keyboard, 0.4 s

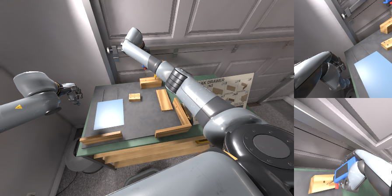R -25 370 692, 9 100 0, 38 -4 92, 36, tips 8 19 122, 25 68 125, 6 75 125, -14 65 121. L -364 397 337, 0 100 1, 32 1 -95, 30, tips 17 -24 123, 26 -70 125, 6 -70 124, -15 -70 121. Base. Camera 635, 0 75 66, 100 0 0

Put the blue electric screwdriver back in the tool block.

R> w6 e1 x15
